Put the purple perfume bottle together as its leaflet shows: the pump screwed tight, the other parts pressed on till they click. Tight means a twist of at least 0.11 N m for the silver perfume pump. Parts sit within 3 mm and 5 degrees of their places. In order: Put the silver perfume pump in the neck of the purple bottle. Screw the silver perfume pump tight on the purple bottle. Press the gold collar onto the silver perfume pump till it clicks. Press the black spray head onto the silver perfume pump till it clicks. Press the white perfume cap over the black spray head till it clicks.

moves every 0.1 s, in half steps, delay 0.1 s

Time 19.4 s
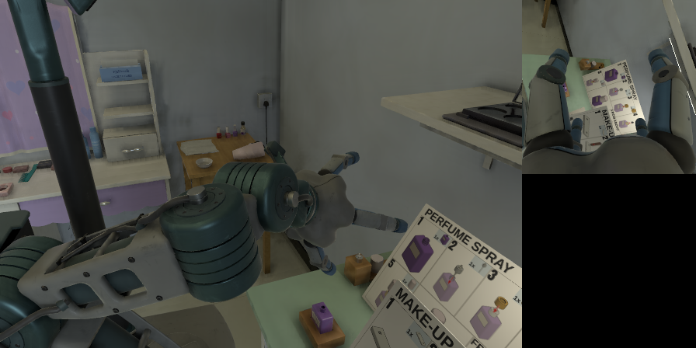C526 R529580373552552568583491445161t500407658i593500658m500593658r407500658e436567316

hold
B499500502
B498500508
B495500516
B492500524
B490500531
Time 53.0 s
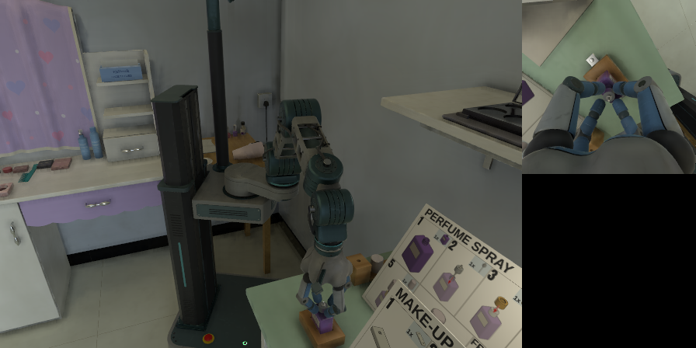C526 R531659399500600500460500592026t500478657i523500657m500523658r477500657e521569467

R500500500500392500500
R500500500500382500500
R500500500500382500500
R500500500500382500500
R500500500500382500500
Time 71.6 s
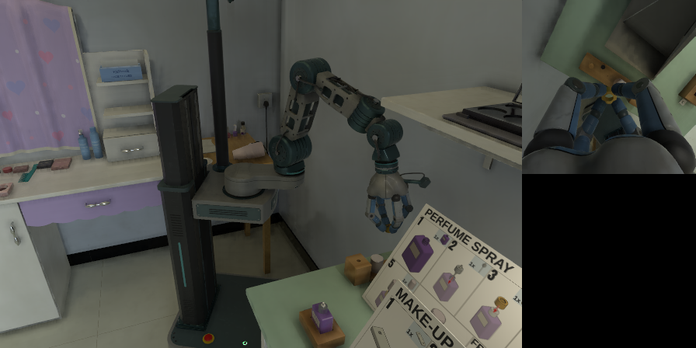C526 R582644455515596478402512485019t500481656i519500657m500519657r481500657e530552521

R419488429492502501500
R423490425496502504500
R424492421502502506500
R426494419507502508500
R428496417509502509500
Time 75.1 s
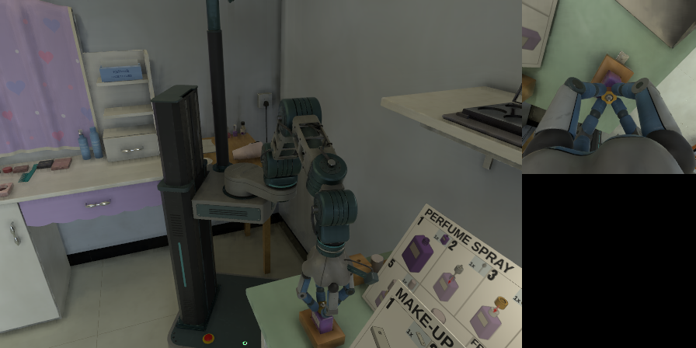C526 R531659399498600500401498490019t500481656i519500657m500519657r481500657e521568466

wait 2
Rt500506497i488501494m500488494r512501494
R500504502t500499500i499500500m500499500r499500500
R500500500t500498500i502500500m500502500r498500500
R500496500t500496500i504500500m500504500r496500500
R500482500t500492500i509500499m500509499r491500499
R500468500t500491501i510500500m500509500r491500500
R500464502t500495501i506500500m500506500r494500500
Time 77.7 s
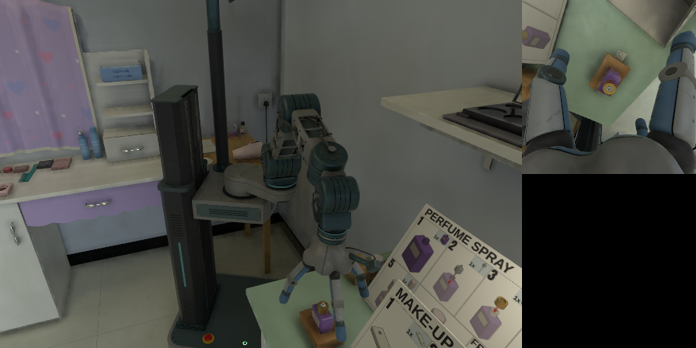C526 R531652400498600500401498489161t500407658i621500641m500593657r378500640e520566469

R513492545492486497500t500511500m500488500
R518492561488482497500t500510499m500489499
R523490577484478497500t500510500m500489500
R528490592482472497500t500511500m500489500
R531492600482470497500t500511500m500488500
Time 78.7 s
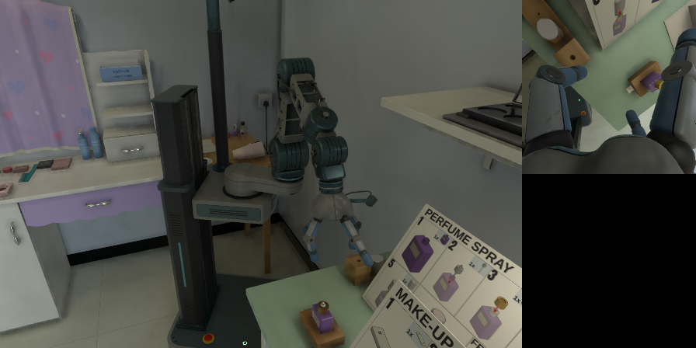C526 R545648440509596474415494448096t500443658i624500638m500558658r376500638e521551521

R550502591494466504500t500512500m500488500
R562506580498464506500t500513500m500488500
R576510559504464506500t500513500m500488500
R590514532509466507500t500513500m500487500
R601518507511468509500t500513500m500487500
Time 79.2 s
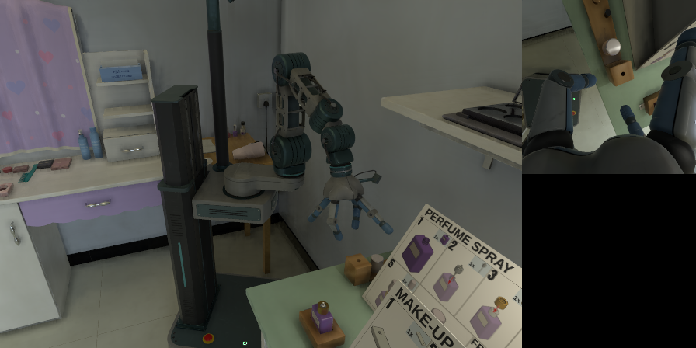C526 R562650461514596475436489424060t500462658i624500638m500540658r376500638e522551529

R604522491513470509500t500513500m500487500
R597524481513474507500m500487500
R588524474512476503500t500507500m500494500
R576522471512480501500t500504499m500494499
R558520470510484501500t500505498m500495498
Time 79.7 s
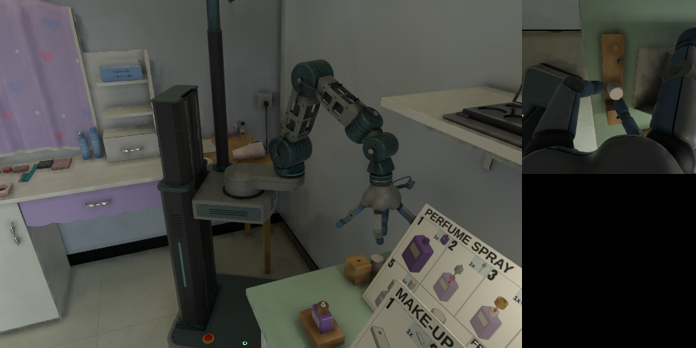C526 R587656458511599489458495410028t500477658i624500638m500524658r376500638e539556509

R540518475508490499500t500508497i498500502m500489496r503500502
R527512482506494498500t500502499i500500499m500497499r501500500
R513506487504496498500t500504498i498500502m500494497r503500503
Rt500495502i501500499m500504502r498500498
R502500498t500496502
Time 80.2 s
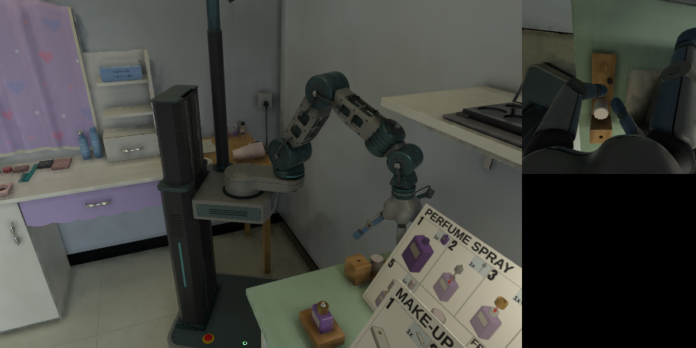C526 R595659453511599496465500407014t500483655i623500639m500517655r378500640e544561501

hold
hold
R500502500500496500500
R502506500500492500500
R504520498500488502500
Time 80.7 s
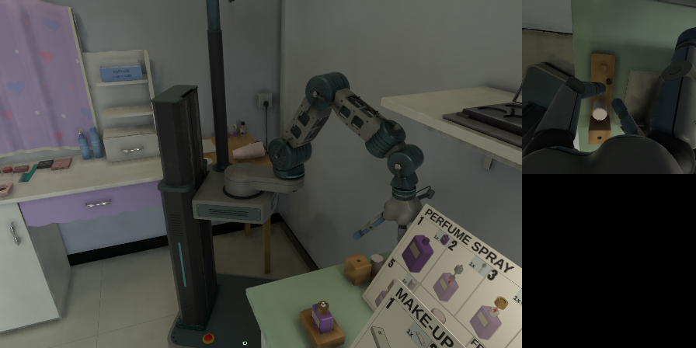C526 R595659453511599496466500406023t500479658i624500638m500521657r376500638e544561501

R506534496500488502500
R506546496
R504550498500496500500
R504544500
R504536500
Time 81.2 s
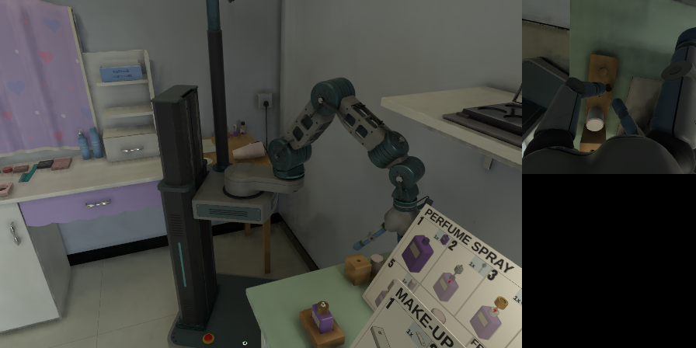C526 R597670452510599497473500404023t500479658i624500638m500521657r376500638e548565496

R502524500
R502514500
hold
hold
Rt500505500m500496500
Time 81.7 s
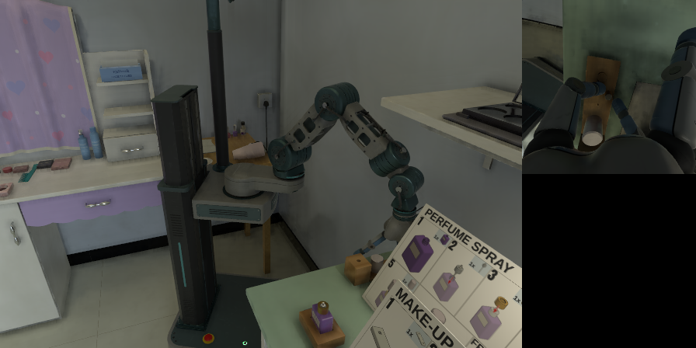C526 R597674452510599497473500404023t500479658i624500638m500521657r376500638e550567495

hold
Rt500505500m500496500
Rt500506500m500496500
Rt500505500m500496500
Rt500506500m500496500
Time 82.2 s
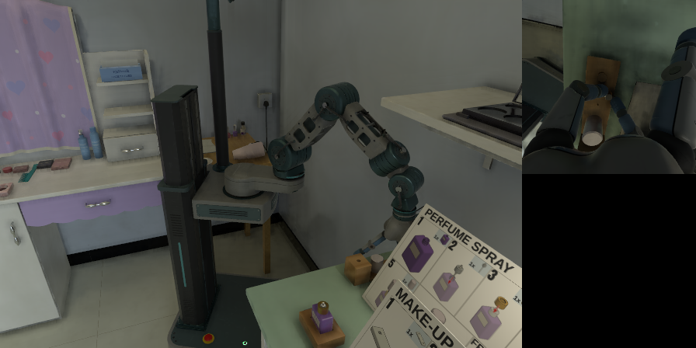C526 R597674452510599497473500404011t500487658i624500638m500516658r376500638e550567495

Rt500503498m500496498
Rt500508495i498500502m500487493r503500503
Rt500513491i494500505m500479487r507500506
Rt500514491i493500506m500478486r507500506
Rt500514492i493500506m500478486r507500506
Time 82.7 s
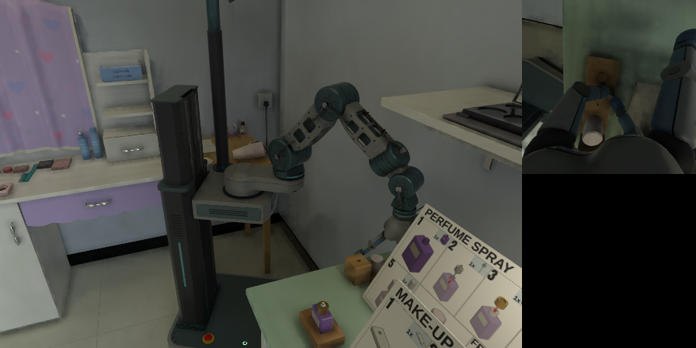C526 R597674452510599497473500404007t500489656i619500642m500515657r381500642e550567495

Ri493500505m500478487r507500505
Ri493500505r507500505
Ri493500505r507500505
Ri493500505r507500505
Ri493500505r507500505
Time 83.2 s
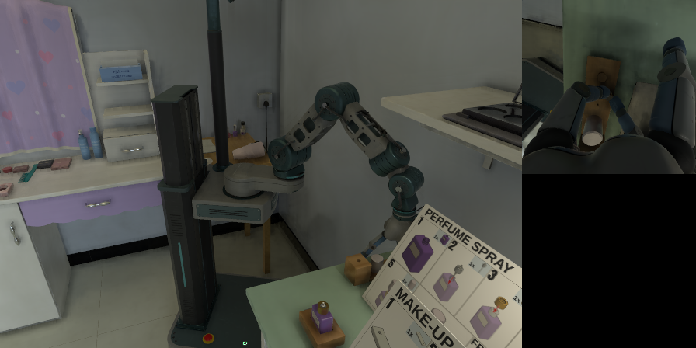C526 R597674452510599497473500404007t500489657i610500650m500514657r390500649e550567495

R500496502
R498490502t500513493i498500501
R496476504i502500498r499500499
R494462506
R489450513i499500500
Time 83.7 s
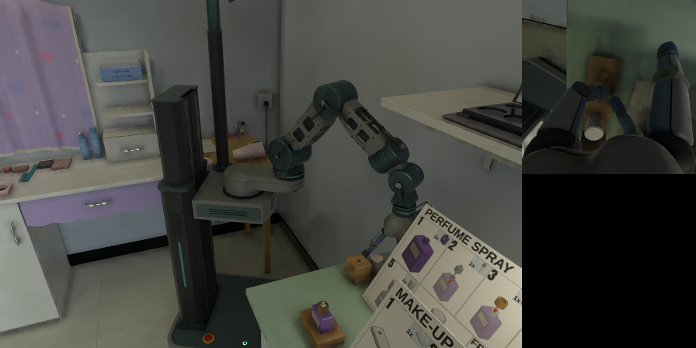C526 R597670453511599497473500404007t500488657i607500651m500514657r394500652e548564497

R477444522i494500503r502500501
R464450525498506500500i493500504r504500502
R447462522494514498500i493500503
R431470519490520497500i495500502r504500502
R415470520486526495500r504500502
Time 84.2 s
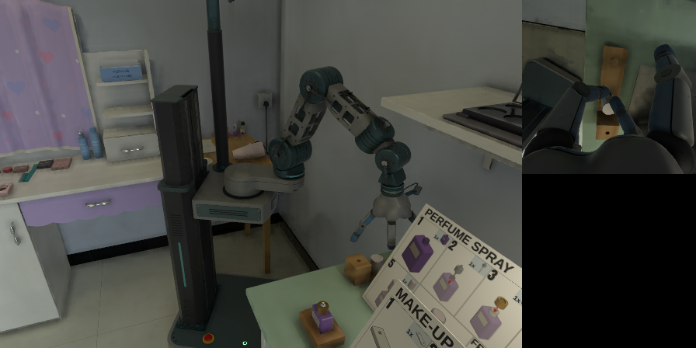C526 R585658458512599491465496406007t500488657i599500655m500514657r397500653e537556510

R405468520485530493500
R399466517485534493500i499500501m500478487r504500502
R400468501487538493500
R403468483487540493500
R413472458491542493500
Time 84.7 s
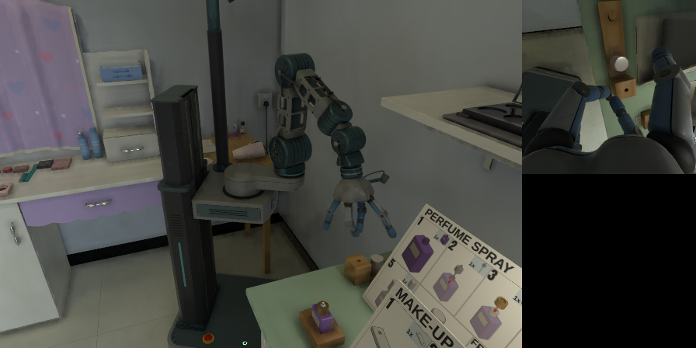C526 R560649459515595474437489423007t500488657i597500656m500514657r401500656e520551531

R425474435498542494500
R440478414502542496500
R451482403506540496500
R459484401508538495500
R463484398510536497500
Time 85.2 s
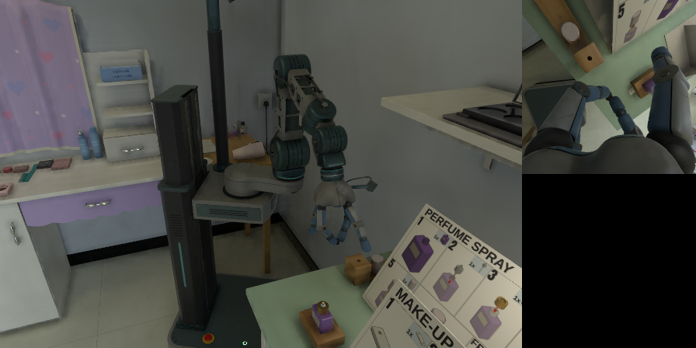C526 R544644437509596472413494451007t500488657i597500656m500514657r402500656e520551519

R465486398512536497500
R465490398514536497500
R465492400514534497500
R470496406514532499500
R474500418514528499500
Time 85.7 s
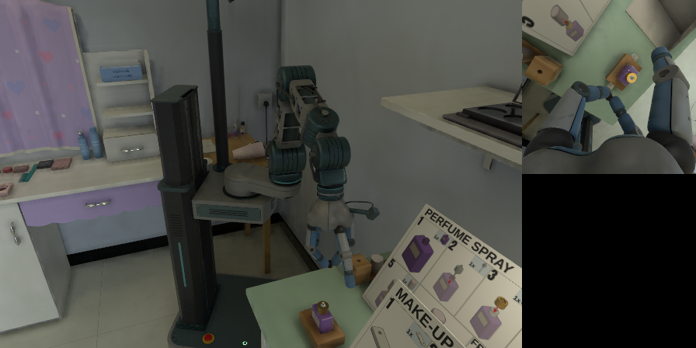C526 R535641412503598483402500481007t500488657i597500656m500514657r402500656e520556490

R479504431510522499500
R483504449506516502500
R490504469504510502500
R497504482502506500500
hold
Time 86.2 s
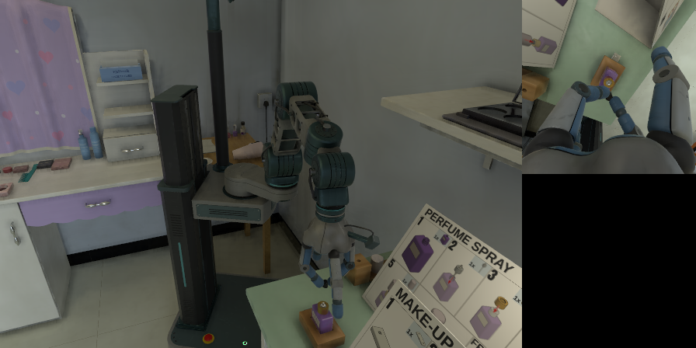C526 R532642400501599490400500495007t500488657i597500656m500514657r402500656e519561476

hold
R500500502
hold
R500502500
R500510500498500500500
R500520498
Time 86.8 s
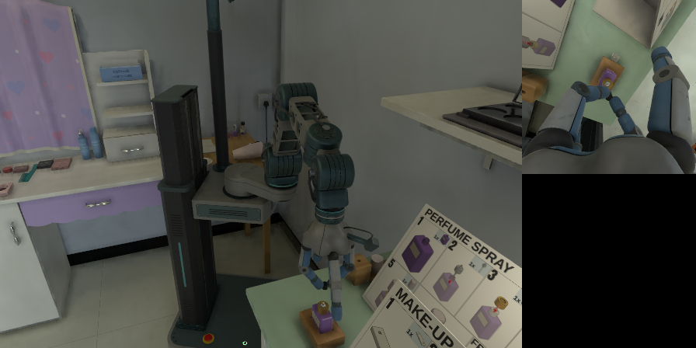C526 R532643399501599489400500495007t500488657i597500656m500514657r402500656e519561476

R500530498498500500500
R498536500
R500532502
R500524500
R500518500m500477486r501500500
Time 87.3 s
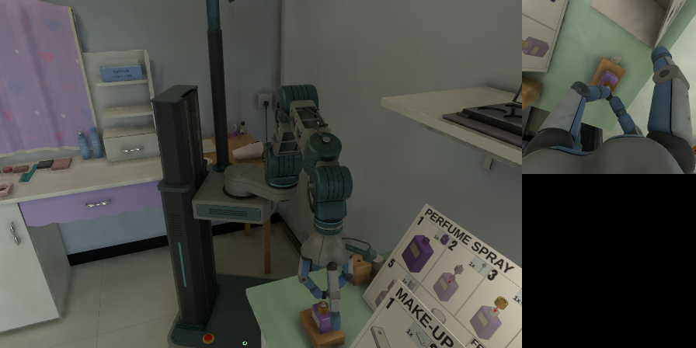C526 R532650399501599488400500495007t500488657i597500656m500514657r402500656e520563474

R500514500
R500512500
R500510500
R500510500
R500510500
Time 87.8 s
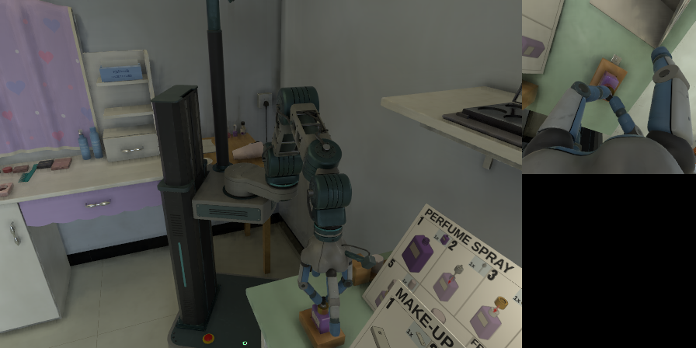C526 R531654399501599488400500495007t500488657i597500656m500514657r403500656e520563473

R500512500
R500514502
R500514502
hold
R500510500
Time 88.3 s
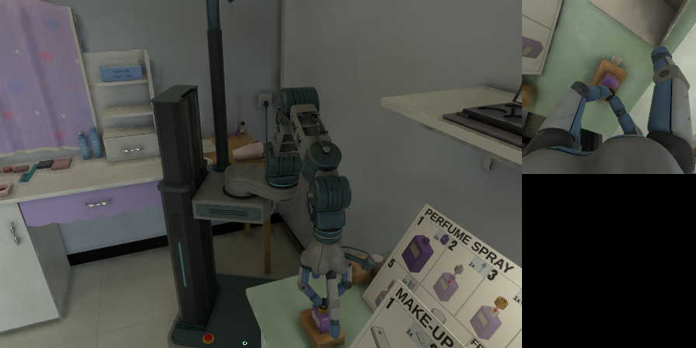C526 R532655399501599488400500495007t500488657i597500656m500514656r403500656e520564473

hold
hold
Rt500510495m500483490
R500504500t500503498m500494497
R500500500t500499500m500501500
R500496500
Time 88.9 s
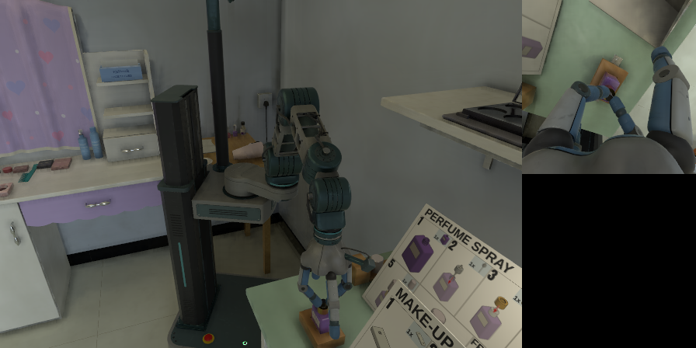C526 R532655399501599488400500495009t500487657i597500656m500515657r403500656e520564473

R500482500t500498500m500503500
R500466504500498500500t500496500m500504500
R503464520496484500500t500482500i513500493m500517500r487500493
R507474540494468502500t500482500i520500488m500515500r485500492
R512484557492456505500t500486500i520500487m500512500r481500488
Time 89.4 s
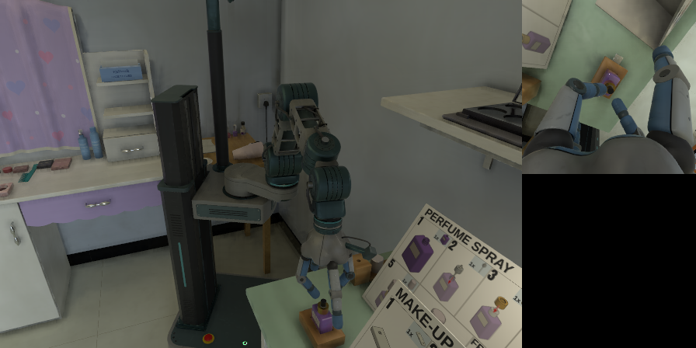C526 R532649403502599486401499483036t500473657i606500652m500527657r395500652e520560479

R516488565492448505500i516500488r484500489
R519490567492444507500i510500492r487500490
R519490567491442509500
R521494567493444509500i503500497r496500496
R523496567493444509500
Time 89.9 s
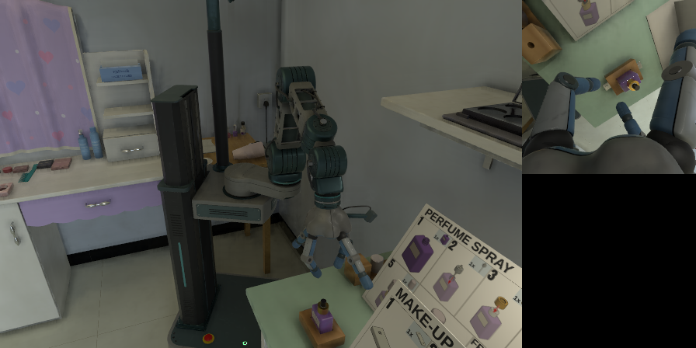C526 R537646420505598479422490438046t500467657i623500639m500532657r377500639e520553499

R522496565495444508500i501500499
R524496562495444510500
R528498560497444510500
R532500558497442510500
R534502556499442512500
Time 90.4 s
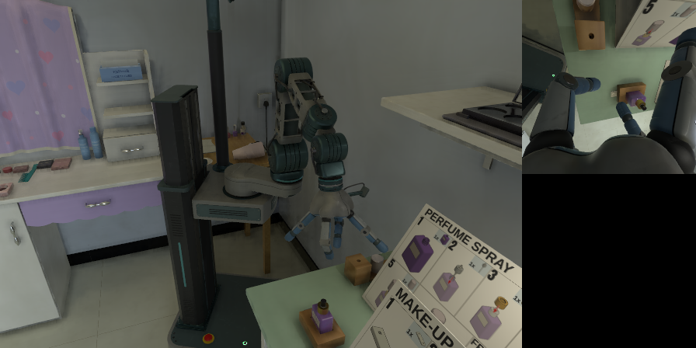C526 R544646437508597477465481408046t500467657i624500638m500532657r376500639e520551514

R540504553501444512500
R545506547503444512500
R551510541505444512500
R555512536507444512500
R558512534509444511500
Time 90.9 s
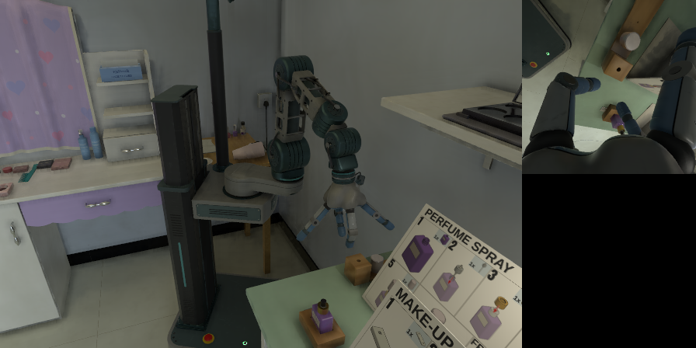C526 R556648449508598483518482403046t500467657i624500638m500532657r376500639e521551517

R562512528509444511500
R564516522509446511500
R563516512511448509500
R558516504511452509500
R550516493509460507500
